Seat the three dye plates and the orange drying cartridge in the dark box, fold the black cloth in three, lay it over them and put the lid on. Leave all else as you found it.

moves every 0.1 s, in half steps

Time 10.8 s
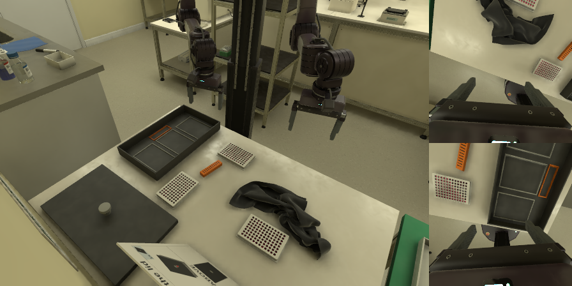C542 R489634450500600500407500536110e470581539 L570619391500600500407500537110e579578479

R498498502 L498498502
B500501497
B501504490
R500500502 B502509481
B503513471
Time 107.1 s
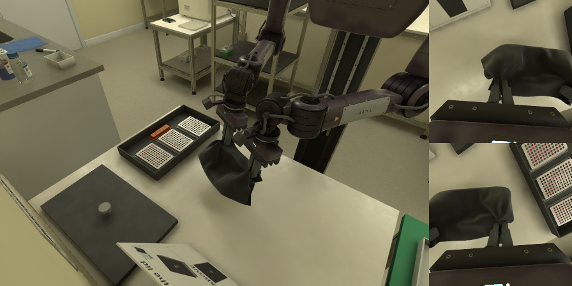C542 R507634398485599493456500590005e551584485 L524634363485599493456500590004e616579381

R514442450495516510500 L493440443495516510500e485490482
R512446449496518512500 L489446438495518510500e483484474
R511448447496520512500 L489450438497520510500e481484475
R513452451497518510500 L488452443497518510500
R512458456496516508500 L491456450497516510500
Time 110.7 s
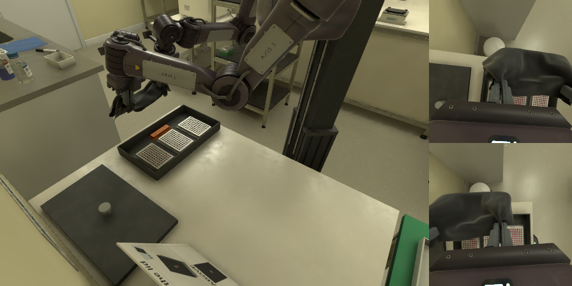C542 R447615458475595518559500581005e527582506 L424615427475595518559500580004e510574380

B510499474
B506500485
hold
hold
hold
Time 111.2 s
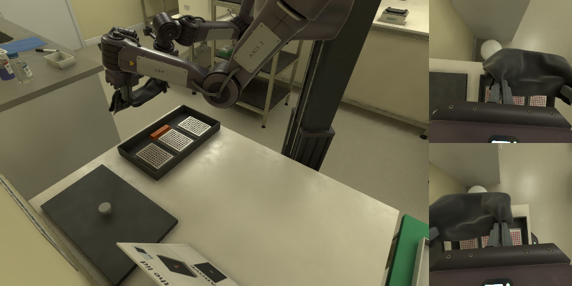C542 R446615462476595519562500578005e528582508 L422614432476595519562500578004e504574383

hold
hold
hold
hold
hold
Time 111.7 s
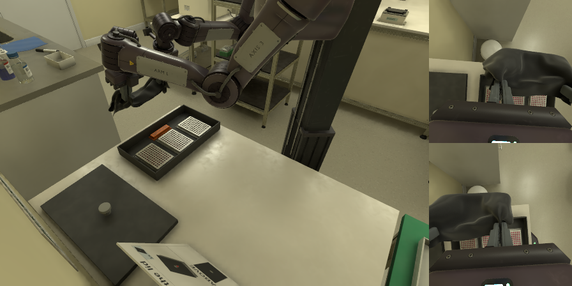C542 R446615462476595519562500579005e528582508 L422614432476595519562500578004e504574383

R508508501 L508508503
R515520505499500497500 L512520507499500497500
R523534508495500496500 L521534508495500496500
R530544507493500495500 L529546508496498494500
R539548493496500494500 L537550497496498494500
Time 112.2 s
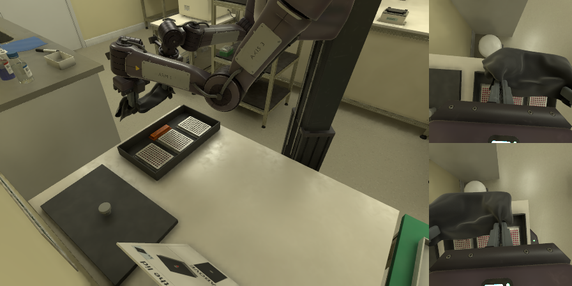C542 R451623464479597516562500579005e534583508 L427624434480597516562500579004e506575381

R545548480496500494500 L545546482496500494500
R551546472496500494500 L551544472496502494500
R553544466496500494500 L553544466496500494500
R549546465494502493500 L549546465494500493500
R545548465494502493500 L544548467495500492500
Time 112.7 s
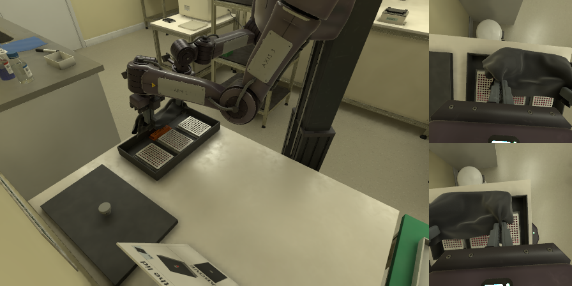C542 R464637455485598511562500578005e542584507 L440637426485598511562500579004e515580374

R540548466493500491500 L540548468493500491500
R535548468493500491500 L536550466493500491500
R533550467493500491500 L533550467493500491500
R533550467493500491500 L533550467493500491500
R528546470493500491500 L526546469493502491500
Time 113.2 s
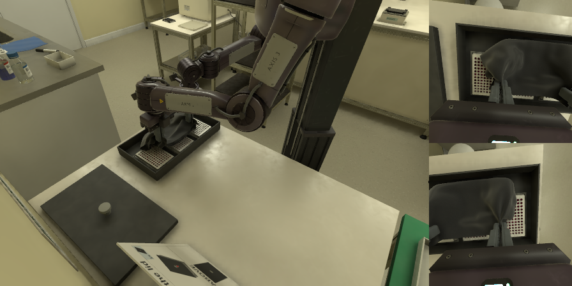C542 R473651446494600505562500579005e548585499 L449651417494600505562500579004e519581369

R521542471493500491500 L520542469493502491500
R510538474494500493500 L510538472494500493500
R503534475495500496500 L504532478495500496500
R501524481497500497500 L500524483497500497500
R502516490 L502516488
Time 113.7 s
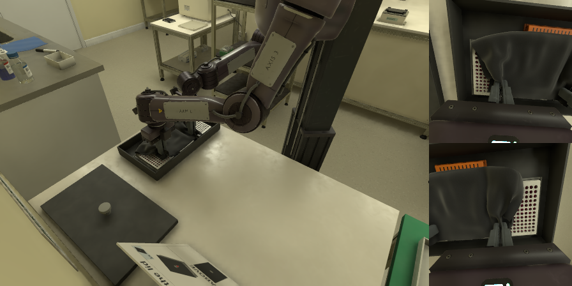C542 R475660440500600500562500579005e549586490 L450659411499600501562500579005e517580366

R501508496 L505510493
hold
L506508496
hold
R502502501498500499525
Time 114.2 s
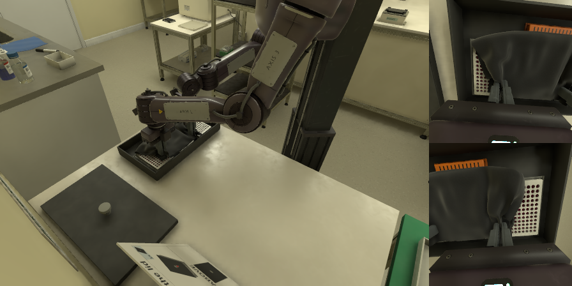C542 R475660440500600500562500579005e548586489 L450660411499600501562500578005e517580366

R502498501
R505496504500500500540
R509496512503500499540
R515498518501500498537
R519498524
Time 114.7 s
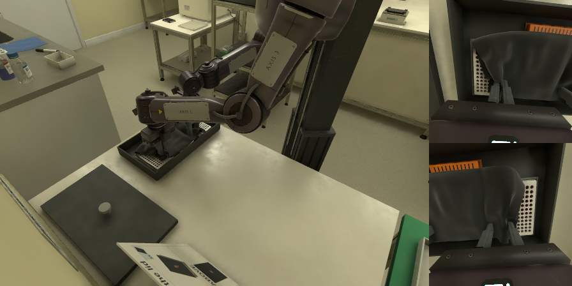C542 R477660442501600500561500579040e550586490 L450660411499600501562500578005e517580366

R523500530
R524500532501502503490
R525500530500502500490
R524500528500500500490
R521500525500500500490
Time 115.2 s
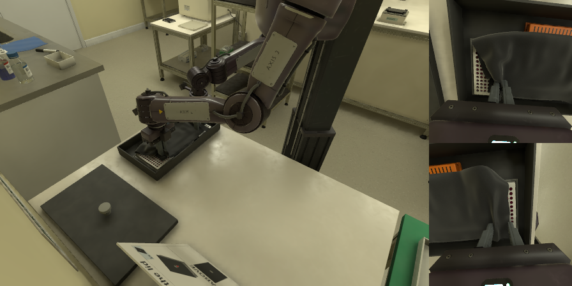C542 R483660450500600500562501579032e559584495 L450660411499600501562500578005e517580366

R520502522500500500490
R517504519
R510502512502500501495
hold
hold
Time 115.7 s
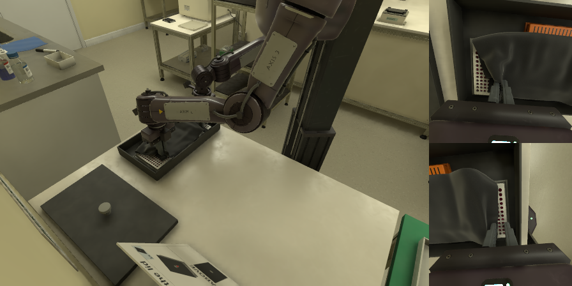C542 R486660454500600500562500579017e563583497 L450660411499600501562500578005e517580366

hold
hold
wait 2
R499502497
R499504497500500500496
R501504498
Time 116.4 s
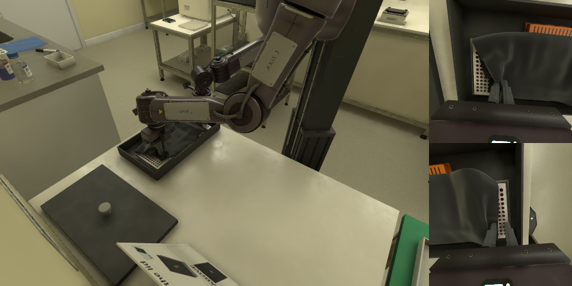C542 R486661454500600500562500578017e562583497 L450660411499600501562500578005e517580366

R504502501
R506502507
R509502510
R510502512
R510502512 L503506497498500499525
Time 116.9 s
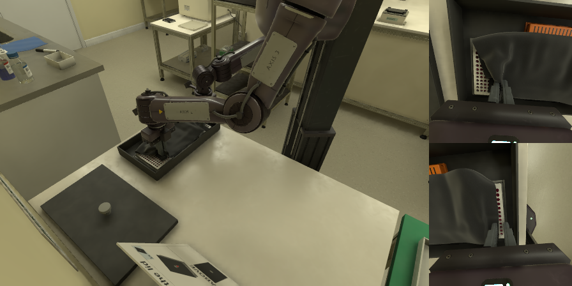C542 R487661455499600500562500578013e564583497 L450660411499600501562500578005e517580366

R507502509 L503502497
L500498494498500499540
L496498488498498499540
L492498482500500500534
L489498479500500500500
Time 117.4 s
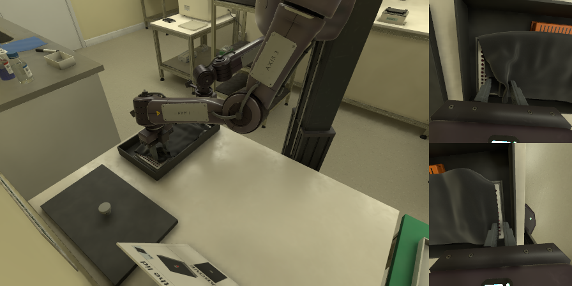C542 R488661456500600500562500578013e565582498 L449659407500600500562500579045e516580365

L487500478500500500492
L487502478
L487500478500500500476
L487498478
L487498478500500500490
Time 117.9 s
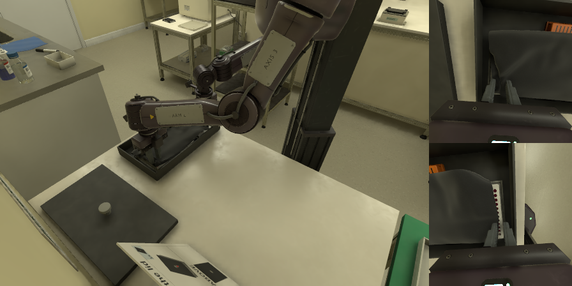C542 R488661456499600500562500578013e565582498 L444660402500600500562500579018e514578363

L490500481
L493500485500500500497
L493498489
L496498492
hold
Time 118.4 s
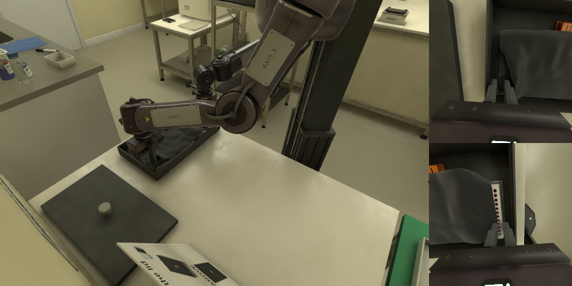C542 R488661456500600500562500578013e565582498 L442660398500600501562499579015e512577362

hold
hold
L500500500499500502503
hold
L503502499
L504504501
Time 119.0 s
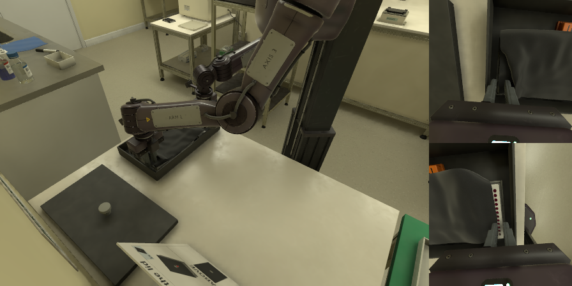C542 R488661456500600500562500578013e565582498 L442660398500600500562500579018e512577362

R504502501 L504504501
L503502503
R507502505 L505500504
R508502507 L506500507
hold
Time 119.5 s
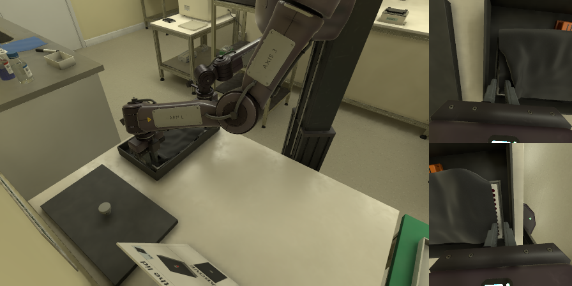C542 R488661457499600500562500578013e566582498 L443661399500600500562500579018e513577362

R503500503 L503498503
R504492501 L504492501
R502482501500500500505 L502482501500500500503
R499478497 L502478501
R499480497500500500511 L504480501500500500507
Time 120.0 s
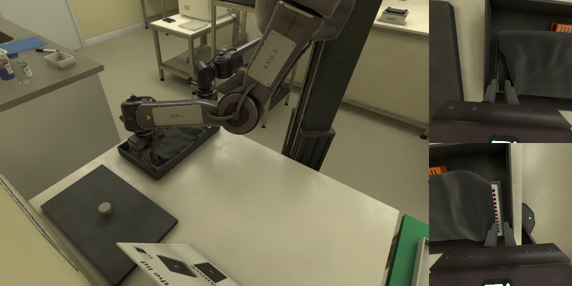C542 R488657457500600500562500578013e566582499 L443657399500600500562500579020e513578362

R496472494 L504472501
R495462492500500500512 L503462503
R493458489 L505458504
R495460490 L505460504
R496470492 L503468503
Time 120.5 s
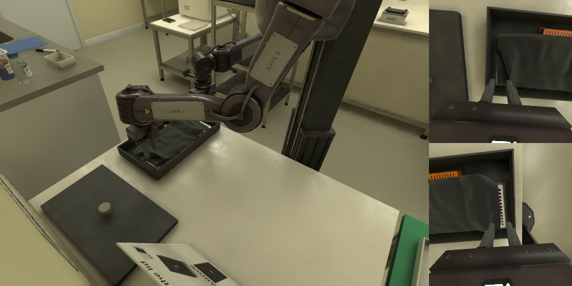C542 R486647454499600500562501578025e564582500 L444647400499600500562500578025e515579366

R497480497 L502480501e501502522
R499490497 Le503502516
L504498499
L503498499
hold
hold
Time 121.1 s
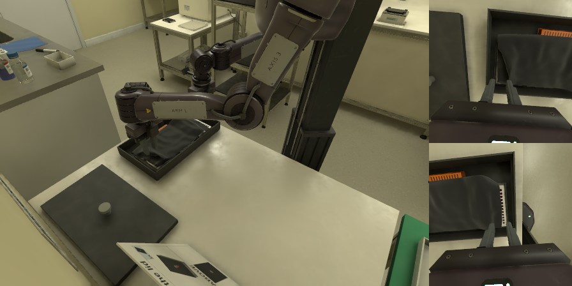C542 R486646454500600500562500578025e563582501 L444646400500600500562500578025e515580369

hold
R503500503 L504498501
L503498503
hold
hold
hold
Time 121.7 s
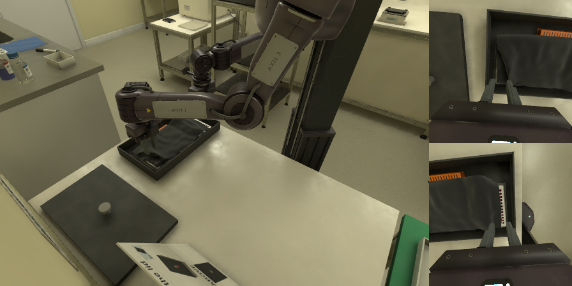C542 R486646454500600500562500578025e564582501 L444646400500600500562500578025e515580369

R491502497 L505502510
R480506491 L507506522
R471510487 L507510534e503502514
R465512485 L506512541
R464514487 L509514539
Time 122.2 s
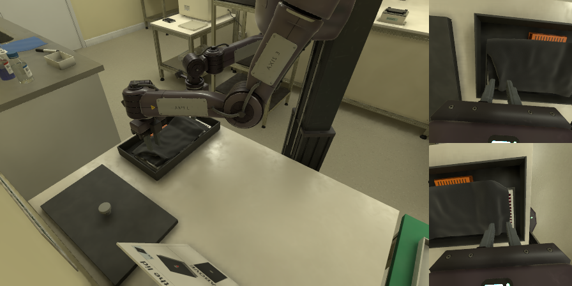C542 R479649451500600500562500578025e558584497 L445649408500600500562500578025e516580371

R471518487 L507518534500500500500
R484526492 L505524521
R495532496 L504530508
R500536500 L504536501
R502534501 L503536499
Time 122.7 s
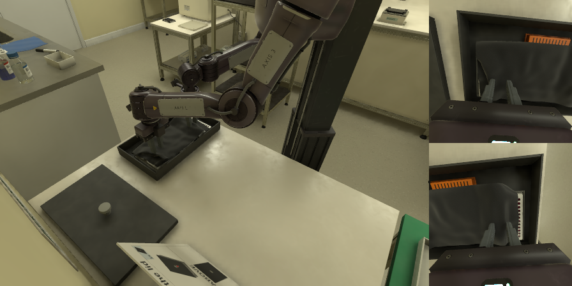C542 R475657450500600500562500578025e554585492 L446657412500600500562500579025e514579370

R502528501 L503528499
R502522501500500500500 L502520501
R505512504 L503510503
R508506507 L505504504
R509506512
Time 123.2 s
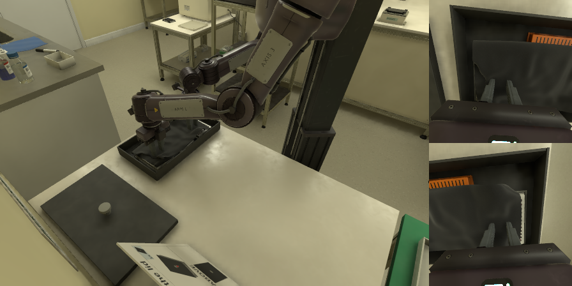C542 R476660450499600499562501579025e554585491 L446660412500600500562500579025e513579369

R510504512 L507502505500500500497
R509490510 L507488505500500500496
R508472507 L506470502501500498509
R506452502 L504450501
R503442499 L504440501
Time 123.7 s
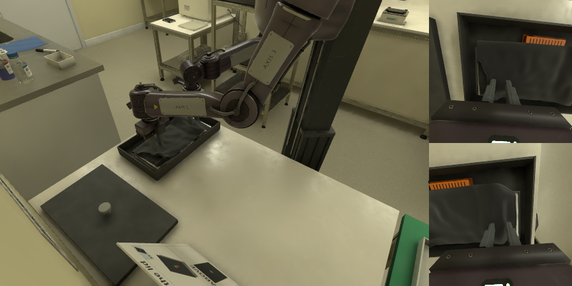C542 R477653452500600500562500578025e556585494 L446653413500600500562500579021e515580371

R502446501 L504446501
R502460501 L502460501
R502478501 L501478498
hold
hold
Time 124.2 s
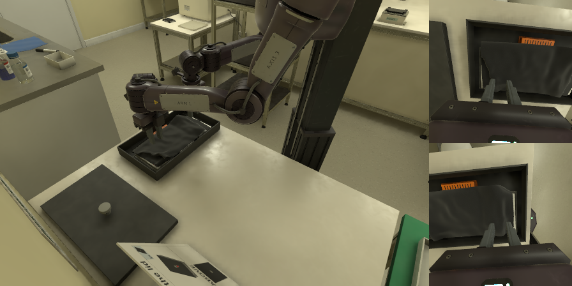C542 R477646452500600500562500578025e556585495 L446646413500600500562500579024e517581376

hold
hold
hold
R503496510500494500506 L498498493500492500507
R505494521500488500513 L492498480500482500513
R507490539500482500500 L487498465500466500500
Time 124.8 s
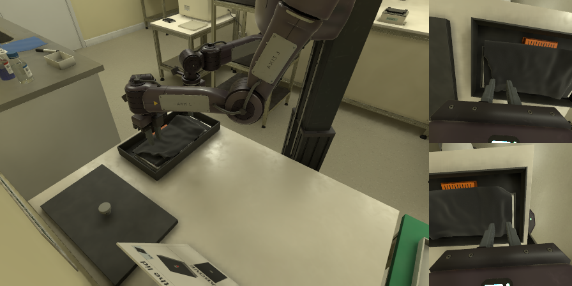C542 R477645454500600500558500581025e557584496 L445646411501600500556500583024e517581376

R510488555500476500519 L481498453499454502519
R513484564500470500500 L476498444499448502500
R513482569500468500516 L475498440500444500516
R511482570500468500500 L475500440500442500500
R511484570502468501507 L473500439500444500506
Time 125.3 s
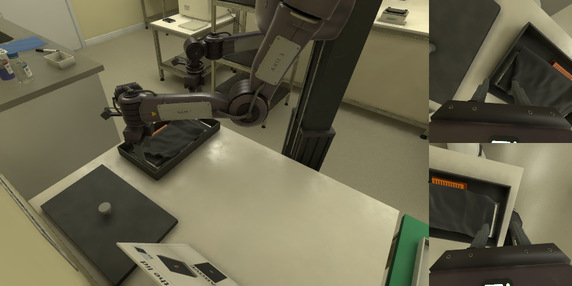C542 R480641472500600499534501594051e568582493 L438646396501600500509500600049e518581373

R511482570502466501500 L473498439499444502500
R511482570500468500500 L474498442499444502504
R512484566500470500500 L474498442500444500500
R511486557502472501500 L473498439500444500500
R508490543502480501500e494502470 L473502439497442501500
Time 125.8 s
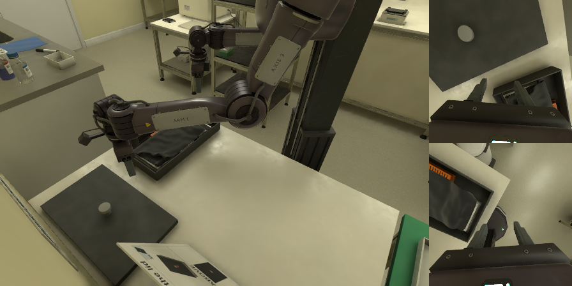C542 R482637490500600500504500600058e572580483 L430646379501600501456500590059e516580371

R504492529500488500503e489502477 L474506442497442501500
R503496514501494498500e492502493 L474508442500444500500
L473510441500444500500
L475512440499444502500
L476512442499444502500
